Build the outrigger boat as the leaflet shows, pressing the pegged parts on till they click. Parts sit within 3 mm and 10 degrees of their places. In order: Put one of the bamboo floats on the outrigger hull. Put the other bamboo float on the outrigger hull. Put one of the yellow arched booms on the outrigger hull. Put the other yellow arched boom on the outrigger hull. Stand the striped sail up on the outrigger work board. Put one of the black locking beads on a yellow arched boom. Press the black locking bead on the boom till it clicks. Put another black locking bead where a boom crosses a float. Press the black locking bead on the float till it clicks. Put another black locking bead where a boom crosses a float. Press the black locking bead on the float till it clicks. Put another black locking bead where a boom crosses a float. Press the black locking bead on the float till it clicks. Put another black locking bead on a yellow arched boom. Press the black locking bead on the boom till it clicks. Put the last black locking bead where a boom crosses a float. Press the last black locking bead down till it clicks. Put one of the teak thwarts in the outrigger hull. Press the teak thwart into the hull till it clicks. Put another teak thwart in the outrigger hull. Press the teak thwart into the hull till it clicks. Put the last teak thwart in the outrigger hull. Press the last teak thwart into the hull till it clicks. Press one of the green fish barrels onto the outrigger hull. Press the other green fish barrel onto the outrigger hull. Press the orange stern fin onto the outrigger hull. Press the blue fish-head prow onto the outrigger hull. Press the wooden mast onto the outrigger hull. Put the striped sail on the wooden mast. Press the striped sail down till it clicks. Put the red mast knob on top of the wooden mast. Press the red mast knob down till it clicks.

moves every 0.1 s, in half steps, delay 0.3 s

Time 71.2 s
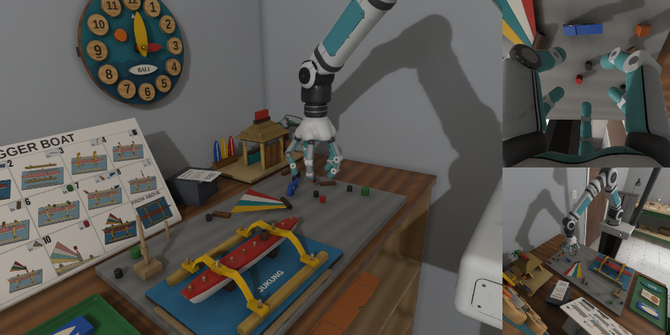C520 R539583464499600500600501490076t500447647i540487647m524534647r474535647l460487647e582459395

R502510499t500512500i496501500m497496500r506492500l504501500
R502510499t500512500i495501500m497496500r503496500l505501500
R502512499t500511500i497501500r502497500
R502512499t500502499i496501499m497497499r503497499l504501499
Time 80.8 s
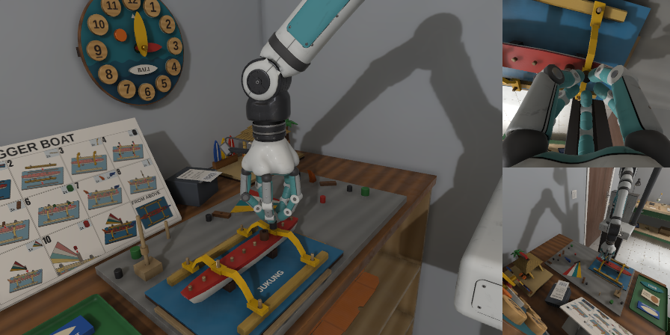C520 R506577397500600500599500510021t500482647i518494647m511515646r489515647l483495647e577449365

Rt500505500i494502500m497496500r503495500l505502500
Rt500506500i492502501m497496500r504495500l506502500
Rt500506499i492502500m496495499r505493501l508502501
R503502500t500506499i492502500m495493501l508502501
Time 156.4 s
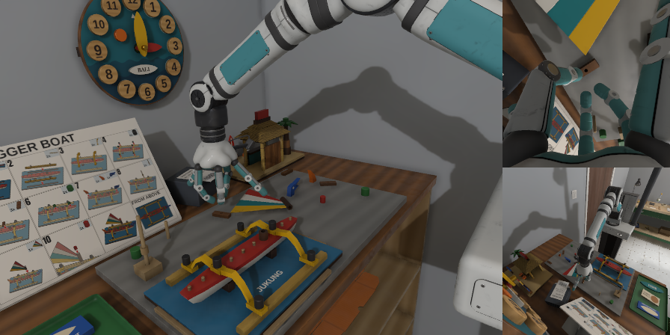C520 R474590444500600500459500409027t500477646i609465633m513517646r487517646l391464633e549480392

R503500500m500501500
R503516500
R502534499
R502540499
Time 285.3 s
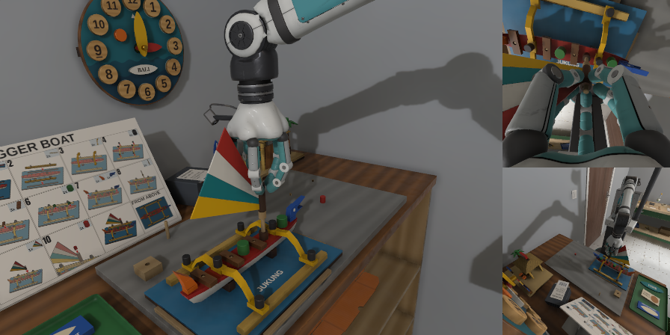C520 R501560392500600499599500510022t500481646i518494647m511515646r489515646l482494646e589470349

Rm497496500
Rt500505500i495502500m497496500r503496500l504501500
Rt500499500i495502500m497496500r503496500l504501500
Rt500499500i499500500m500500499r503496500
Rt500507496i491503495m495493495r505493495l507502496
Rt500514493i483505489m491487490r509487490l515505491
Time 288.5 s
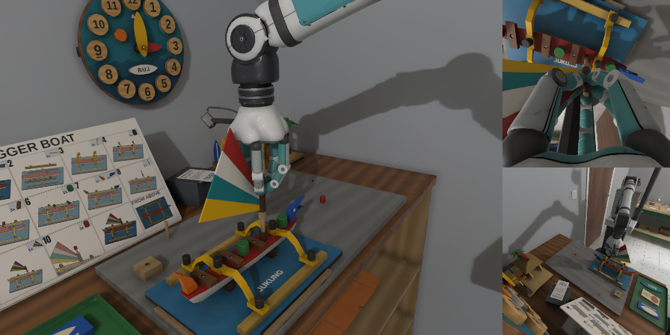C520 R501561392499600500598501521009t500487646i512496646m506511645r493509645l488495644e589470349

Rt500519488i473508481m488477482r514479483l522508484
Rt500529478i462511464m481467466r521469467l534512469
R504526499t500533473i458513456m479464458r524466459l538514461
R504528499m479464458
R506530501t500532473i458512456r524466459l538514461
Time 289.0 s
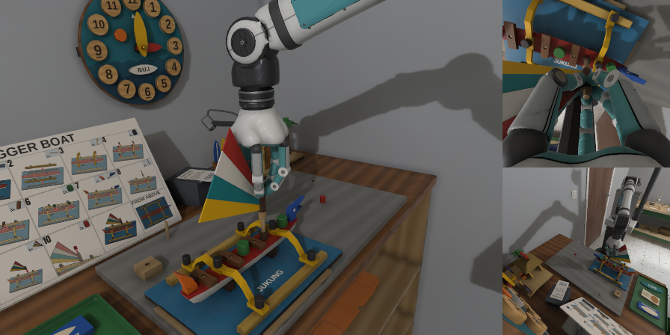C520 R501562392499600500598501521008t500487646i513497646m503511645r494510645l489495644e589471349

R506530501
hold
hold
R506516501498496497500
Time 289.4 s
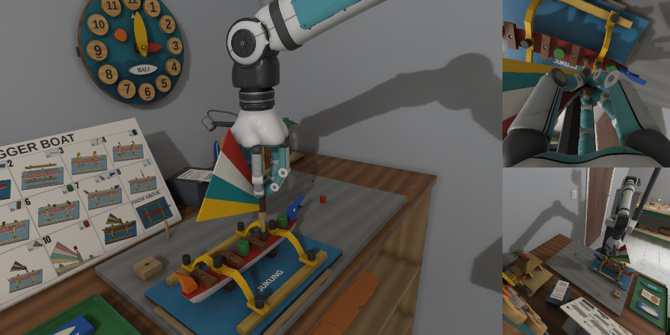C520 R501562392499600500598501522007t500488645i512498645m501512644r494509644l489495643e589471349

R506506501498494497500
R503504500499494498500
R504504499
R504504499500500500500
hold
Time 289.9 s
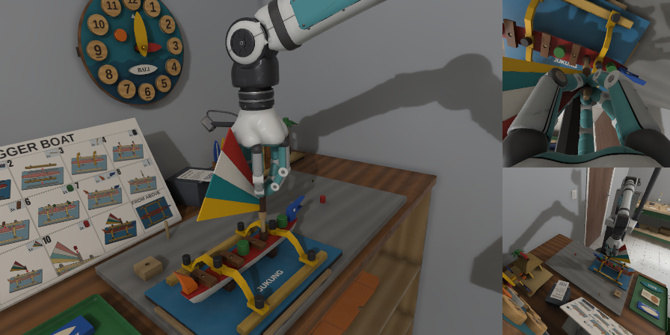C520 R501562392500600500597500524008t500488645i512498645m501512644r494509644l489495644e589471349

hold
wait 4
R504500499t500518489i475507482m489478483r515480483l522508484
R504496499t500501500i499500500m500499500r500499500l501500500
Rt500499500i501500500m501500500r499500500l499500500
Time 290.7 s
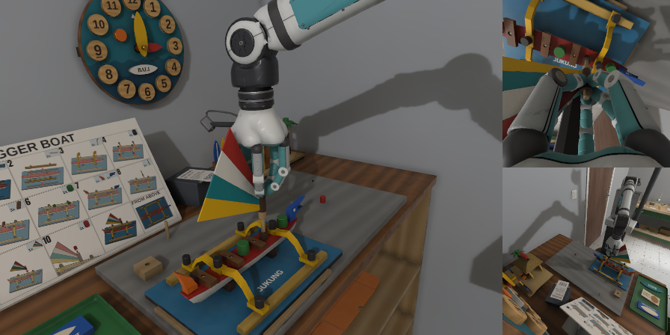C520 R501562392500600500597500525008t500488645i512498645m501512644r494509644l489495644e589471349

Rm500500499r500500499
Rt500500499i500500499m500500499r500500499
Rt500500499i500500499m500500499r500500499l500500499
Rt500496499i504499499m504503499r497503499l496499499
Rt500492500i508497500m510506501r494507501l491498501
Rt500491500i508496500l490498501
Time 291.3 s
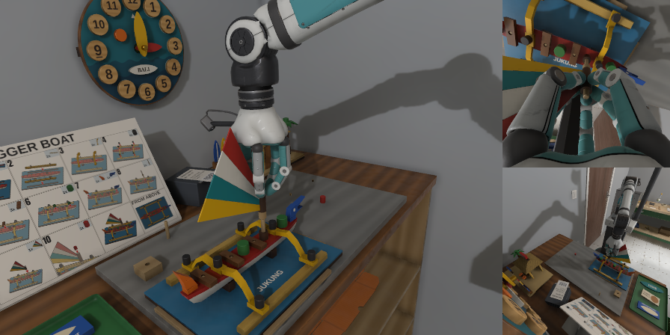C520 R501562392500600499597500525013t500485646i515497646m502514645r492511645l487494645e589470349

R503494500t500493501i505497501m508503502l494499502
R504474502t500498501l498500502
R508454507t500501501i500499501
R519440526r500500501
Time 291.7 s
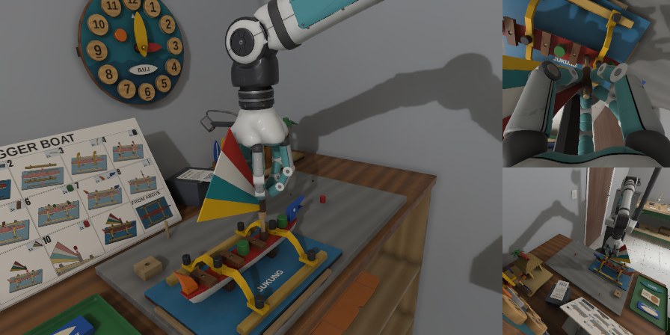C520 R501562392500600499597500525028t500477646i521494646m511519645r487517646l479493645e589470349

R533440547500498500500
R546462568
R554486582
R558498587500498500500
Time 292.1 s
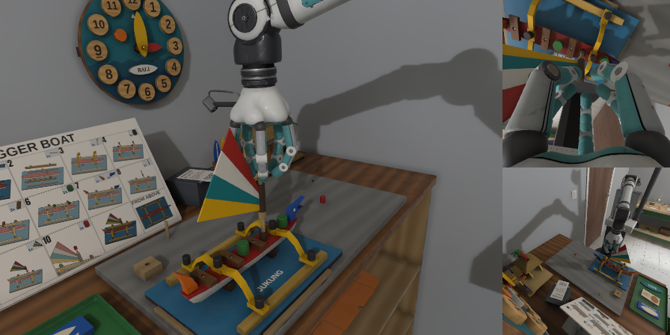C520 R503552395500600500597500525030t500477647i522493647m513519646r486518647l478493647e591469349

R558498587
R559498585
R559498585502498499500
R558498587
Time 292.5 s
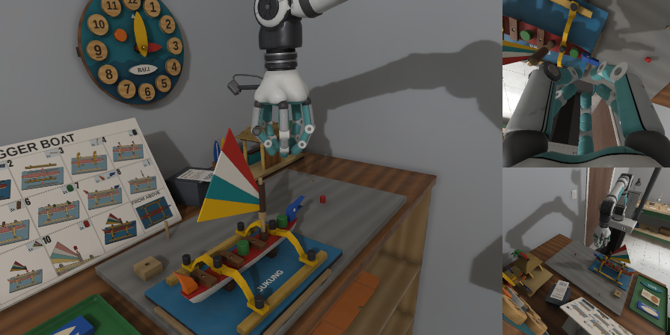C520 R515549413500600499596500526030t500477647i522493647m513519646r486518647l478493647e596467355

R557500585500498500500
R558500587500498500500
R558500587500498500500
R557512582500498500500
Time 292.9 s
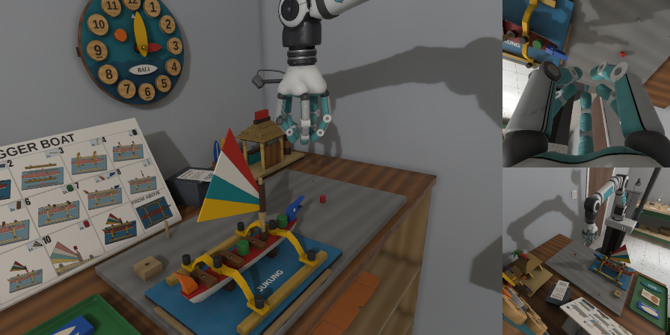C520 R527549432500600500596500527030t500477647i522493647m513519646r486518647l478493647e600469362

R551530574
R535558549502498499500
R517586522
R506600505503498500500
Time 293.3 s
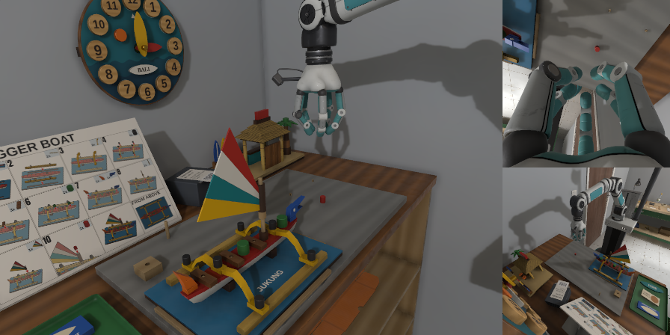C520 R539551451500600499596500529030t500477647i522493647m513519646r486518647l478493647e603474372

R503600500501498502500
R503596498
R502588499500498500500
R500570497
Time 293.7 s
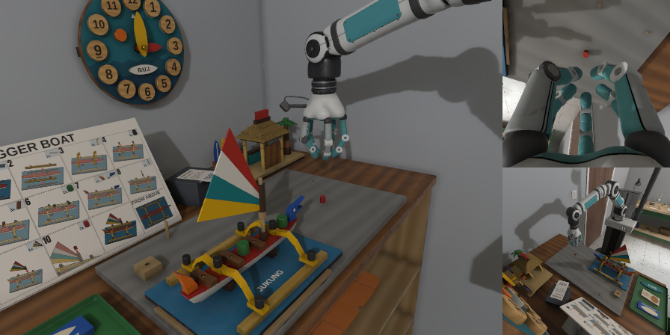C520 R542570456500600499595500530030t500477647i522493647m513519646r486518647l478493647e602479377

R500548497
R503522498
R503506498501500502500
hold
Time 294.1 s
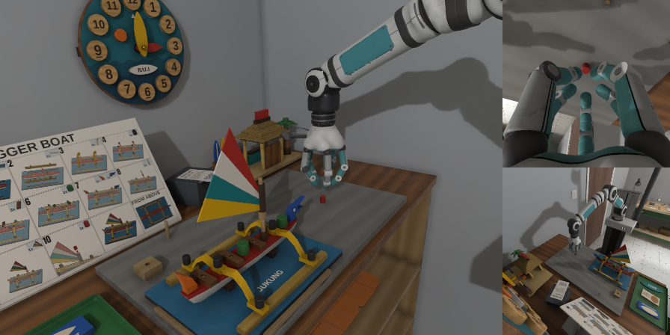C520 R542588456501600499595500531030t500477647i522493647m513519646r486518647l478493647e599485381

hold
hold
hold
R500496500
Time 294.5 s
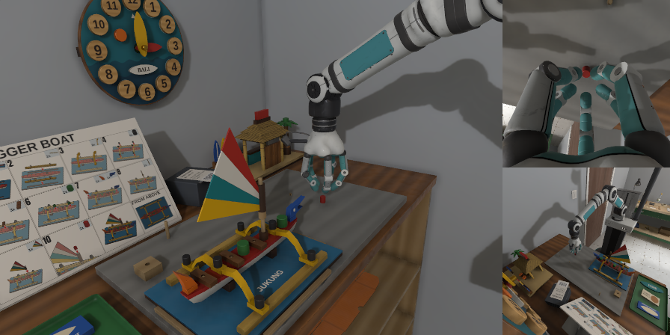C520 R542590455500600499595500531030t500477647i522493647m513519646r486518647l478493647e599486381

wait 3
R502518499
R502536499
R502542499
R502534499
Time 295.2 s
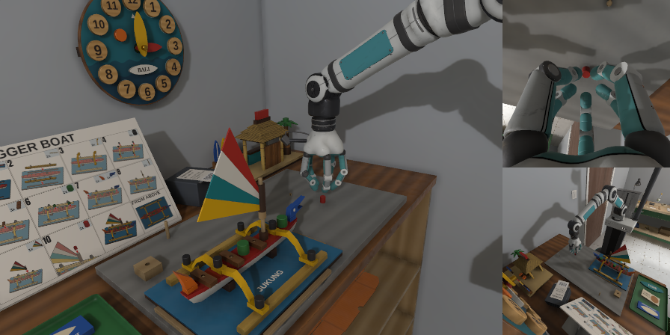C520 R542590456500600499595500531030t500477647i522493647m513519646r486518647l478493647e599486381

R503518498
R502504499
hold
R502498499
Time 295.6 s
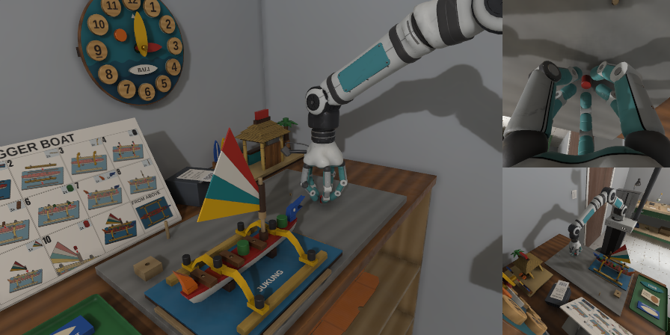C520 R542598456500600499595500531030t500477647i522493647m513519646r486518647l478493647e597490383

Rt500502500i498501500m500499501r502498500l502501500
Rt500505500i495502500m498497501r504496500l505502500
Rt500505500m498496500r504495500
Rt500506500i495502500m497495500r504495500l505502500
Rt500505500i495502500m496495500r504495500l505502500
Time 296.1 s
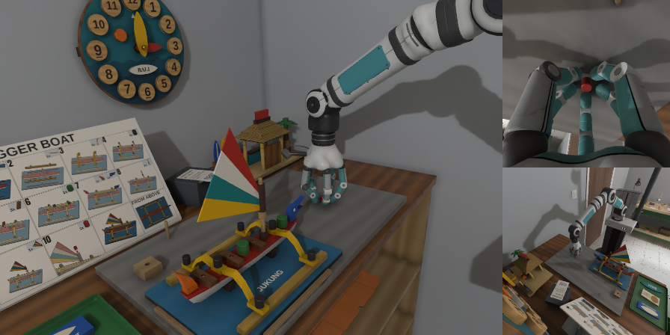C520 R542599455500600499595500531029t500478647i521493647m513519647r487518647l479493647e597490383

Rt500505500i495501500m497496500r504495500l505502500
Rt500506499i494501499m496495499r504494499l506502499
Rt500506500i494502500m496495500r502498499l506502500
Rt500500499i499500499m499499499r501499498l504501499
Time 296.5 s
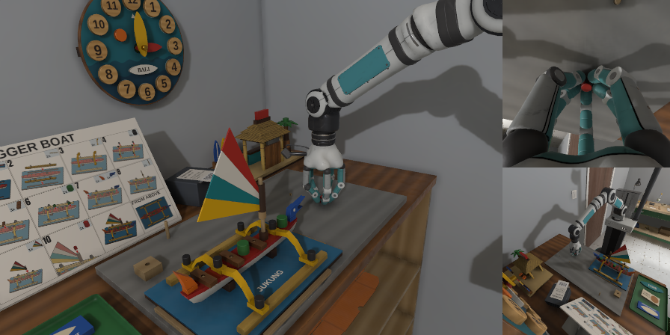C520 R542599455500600499595500531015t500485647i516495647m510514647r491512648l484495647e597490383

Rt500504497i494502496m497495496r505493495l505501496
Rt500507495i489503493m494491493r508488493l510503493
Rt500510495i486505492m492489492r509487492l512504492
R502496499
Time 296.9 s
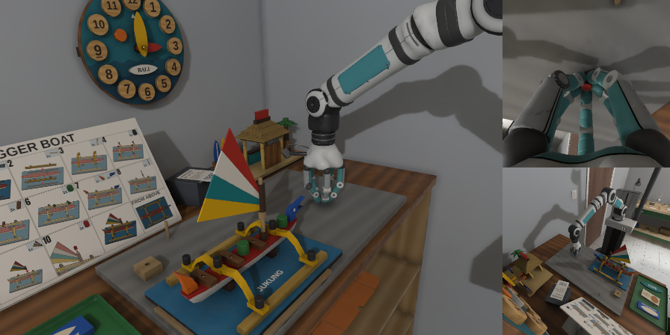C520 R542599455500600500595500531012t500486648i514496648m509512648r492511648l488496648e597490383

R502488499
R500474497t500509495
R494452489
R488434477
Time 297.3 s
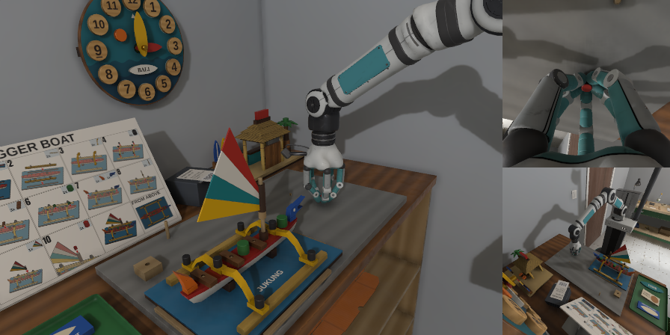C520 R542599455500600499595500531009t500487647i513496647m508511646r493510647l489496646e597490383

R477424460500502500500
R466420445500504500500
R459426433
R455434427499502498500
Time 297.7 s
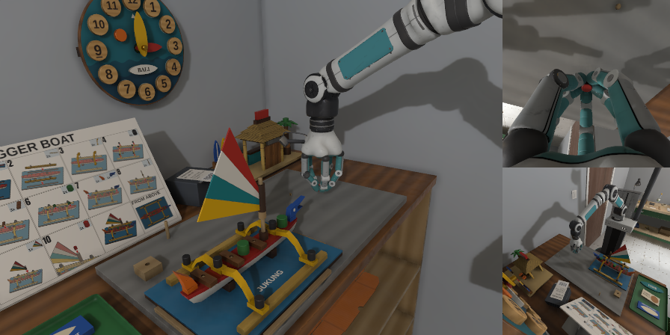C520 R540588452500600500595500531009t500488647i513496647m508511646r493510647l489496646e598485380

R452440423499504498500
R451442422500504500500
R451442422498504501500
R452442423498504501500
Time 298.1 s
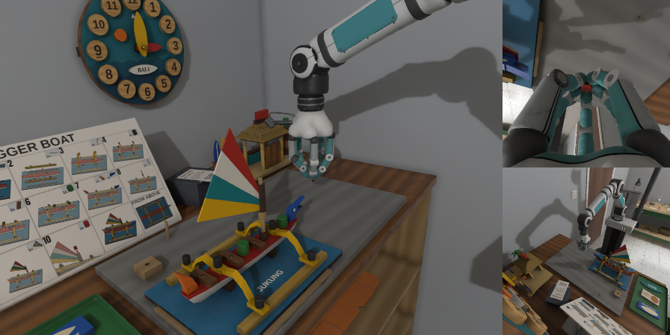C520 R530572437500600500596500529009t500488647i513496647m508511646r493510647l489496646e598476370

R452442423
R454442422500502500500
R451442422500504500500
R451446422
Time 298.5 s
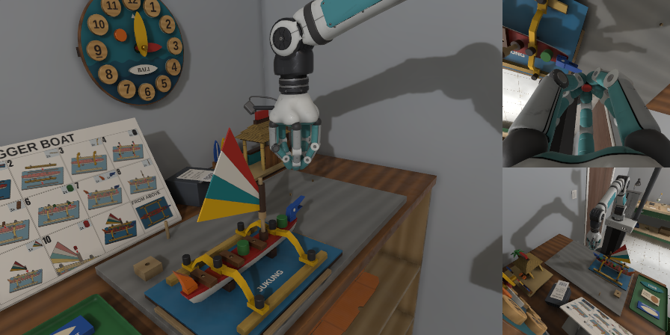C520 R519560420500600500597500526009t500488647i513496647m508511646r493510647l489496646e597470360

R452452423498502501500
R456464425
R468488444498502501500i487505492m494489493l510505494
R482510466
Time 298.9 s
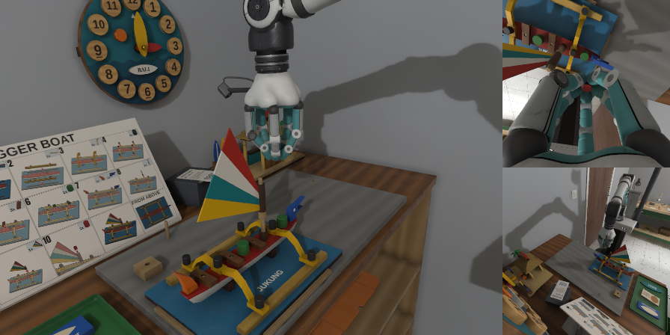C520 R507548403500600500597500524009t500488647i513496647m508511646r493510647l489496646e594468352

R492512486
hold
R503498500500500500500
hold
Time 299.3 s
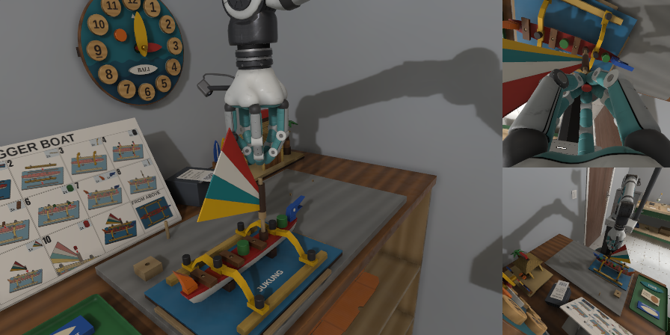C520 R501547392500600500597500523009t500488647i513496647m508511646r493510647l488497646e592468348

R504500499
R504506499
R504514499
R504518499
R503518500503500500500m493490493l511503494
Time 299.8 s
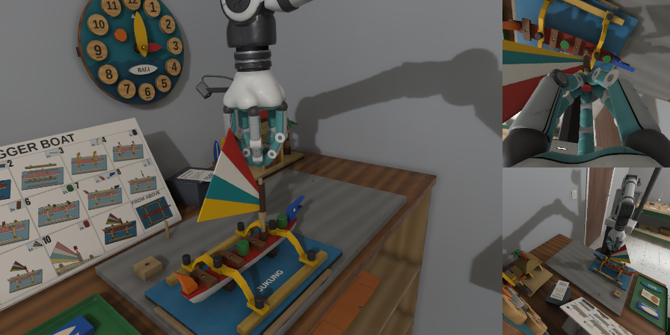C520 R500547392500600500597500523009t500488647i513496647m508511646r493510647l488497646e591468348

R503518500
R504518499
R503516500
R503514500
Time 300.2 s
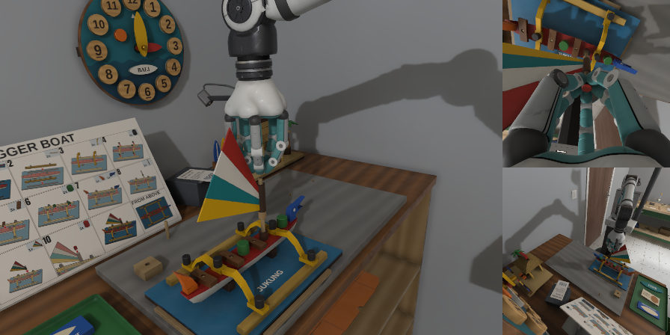C520 R501551392500600500597500523009t500488647i513496647m508511646r493510647l488497646e591468348

R503508500
hold
hold
Rt500507496i490504494m495492495r506491494l508503495
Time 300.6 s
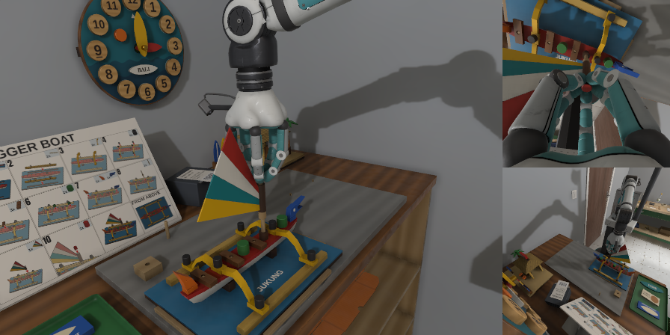C520 R501555392500600501597500523009t500488647i513496647m508511646r493510647l489496646e590469348

Rt500502498i497501498m498497498r502497498l503501498
Rt500499500i501500500m500501500r500501500l499500500
hold
Rt500499500m501500500r500501500l499500500
Rt500499500i501500500m501500500
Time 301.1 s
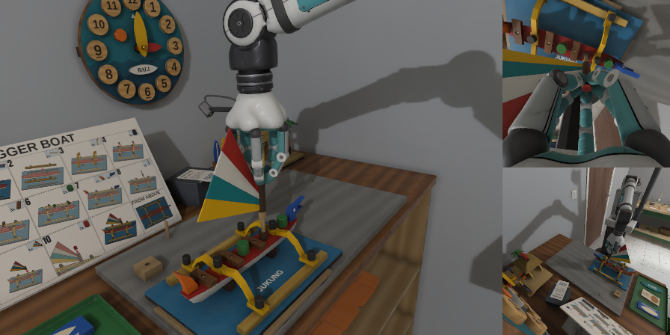C520 R501556392500600501597500523011t500487646i513496647m509512647r493510648l488496646e590469348

Rt500497500i503499500m502502500r498502500l497499500
Rt500495500i505498499m503504499r497503499l496498499
Rt500495500i503499500m502503500l497499500
Rt500497500m501501500r499502500
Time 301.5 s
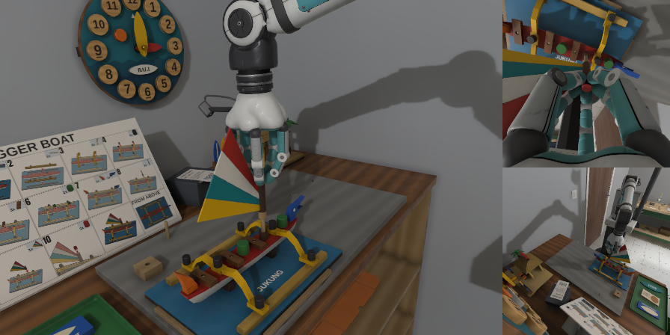C520 R501556392500600501597500523014t500485647i515495647m510513647r492512648l487496647e590469348

Rt500499500m499500500r499502500
R503488500t500501500i499500500m499499500l499500500
R503476500498500501500
R504472499
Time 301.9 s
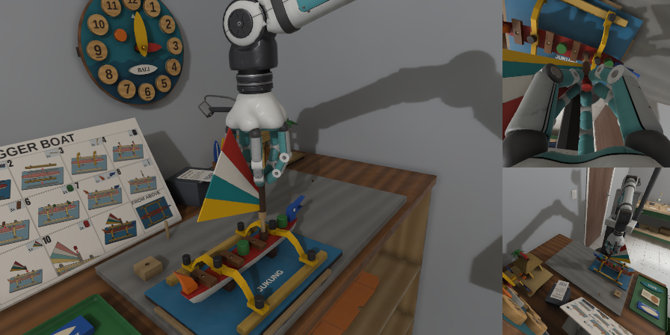C520 R501556392500600501597500523022t500481647i518494647m512515647r490515647l483495646e590469348

R504474499
R503484500499500498500
Rr500499500
R503498500
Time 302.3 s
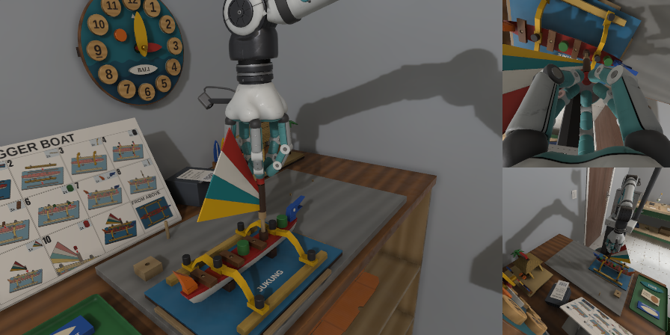C520 R501551392500600500597500523021t500482647i518494647m511515647r489515647l483495646e591468348

hold
hold
hold
Rt500504500i496501500m498497500r503497500l503501500
Rt500505500i495502500m497496500r504496500l504501500
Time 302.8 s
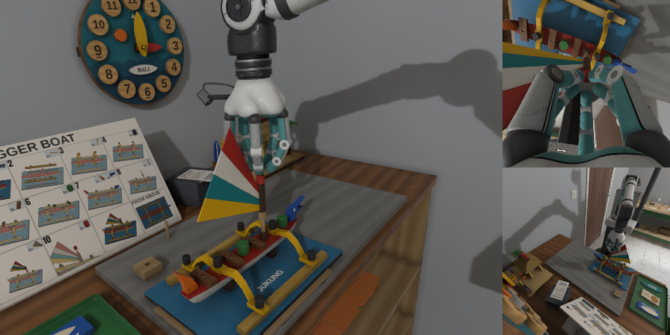C520 R501550392500600500597500523021t500482647i518494647m511515647r489515647l483495646e591469348

Rt500505500i495502500m497496500r504495500l504501500
Rt500505500i494502499m497496500r504495499l505501500
Rt500505500i494502499m497496500r504495499l505501500
Rt500505500i494502500m497495500r503495500l505502500
Rt500506500i494502500m496495500r504494501l505502500
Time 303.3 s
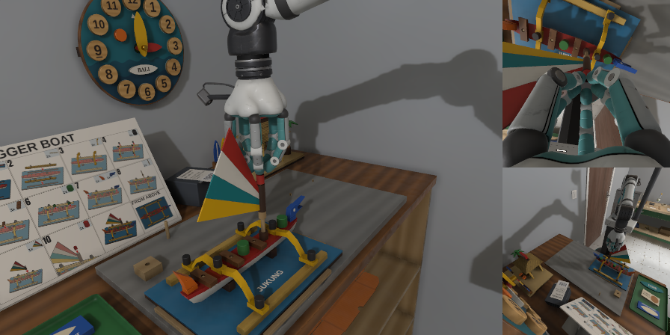C520 R501550392500600500597500523012t500486647i514495647m508512647r492512647l486495646e591469348

Rt500507499i492502501m495493501r505493501l506502500
R503502500i492502500m495493500l509503501
R503510500t500507496i490503496m494492495r507491496l509503496
R503518500t500508495i488504495m492490494r508490494l510503493
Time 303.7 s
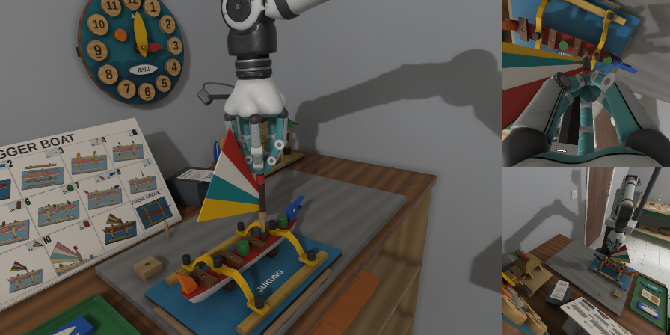C520 R501550392500600500597500523006t500489648i511497649m507509649r494509649l488496648e591469348

R503520500t500508496m493490495r507490495
R504528499t500508496i488504495
R504534499i489504495m492490495r507490494
R504536499t500510494i485505492m491487492r510487492l513504492
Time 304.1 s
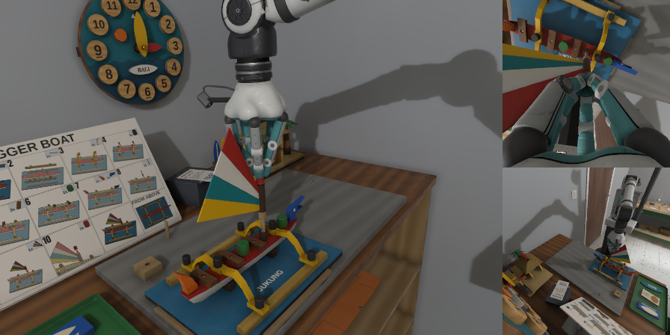C520 R501551392500600500597500523004t500491648i509497651m506509651r495508651l490497650e591469348

Ri485505493
R503536498t500510495l513504493
Rt500511495i485505492m491486492r511486492l514504492
Rt500510495i486505493m492487493r511487492l512504493
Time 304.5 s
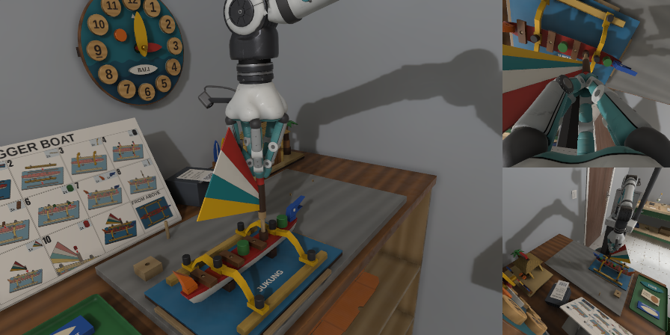C520 R501552392499600501597501523003t500491648i508498651m505508651r494507651l489496649e591469348

Rt500511494i485505492m491486492l513504492
R504524499t500507496i489504495m493489494r509490494l510503494
R504504499t500492499i505499499m502502498r498503499l495499498
R504482499t500477499i523493499m513518498r486519499l479494498
R504462499t500472499i529492498m515521497r483524497l474492498
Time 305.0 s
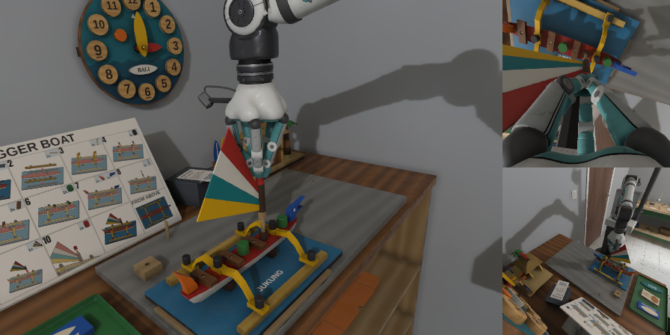C520 R501552392499600501597501523002t500491648i508498651m505508651r494507651l490496649e591469348

R516444511t500478498i525493496m514520496r485522496
R535438526t500489499i515495497l488496500
R553448543r496506498
R568474554i502498499m503503499r499502499
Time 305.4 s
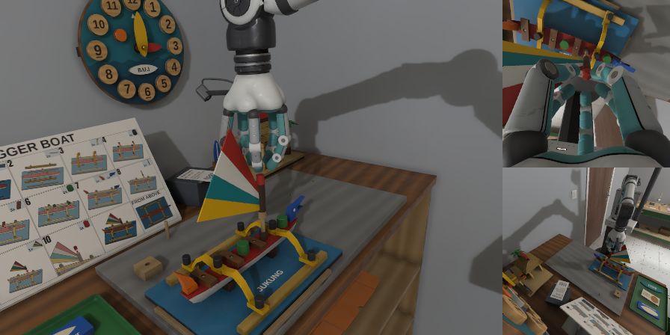C520 R501547392501600500597499523042t500468648i527492650m515522649r483522649l471491647e591468348

R576492561m502501500
R575498563
R577498565
R578498564
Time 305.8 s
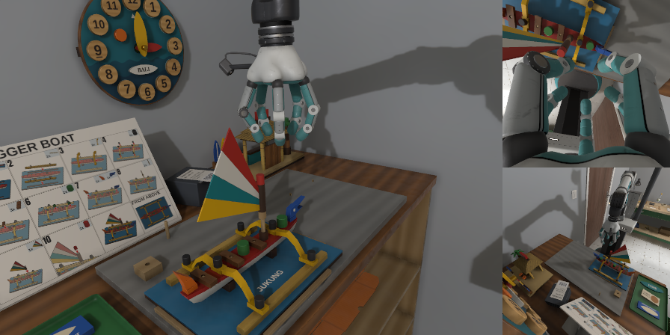C520 R513538402500600500597500523060t500461647i536488647m522531646r477531647l464489647e598464349

R576498561t500501500
R572500559
R560500550
R545498536500500500500
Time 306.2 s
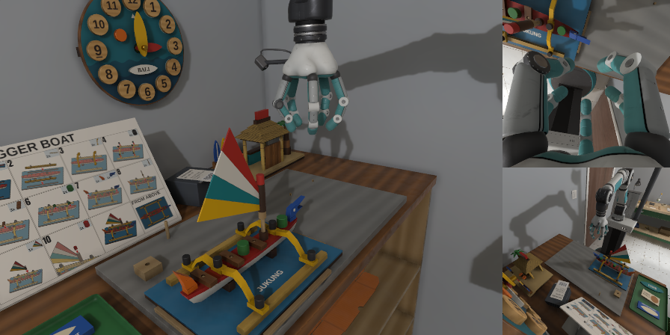C520 R529538416500600500597500523060t500461647i536488646m523531647r478530646l464489647e606460352

R528498521
R514498509
hold
hold
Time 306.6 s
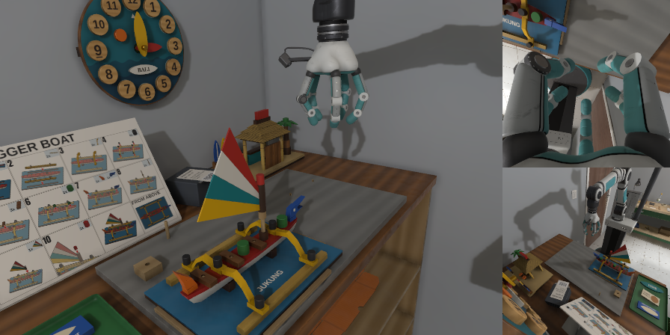C520 R540538426500600499597500523060t500462647i536488646m523531647r478530646l464489647e611459354

hold
hold
hold
hold
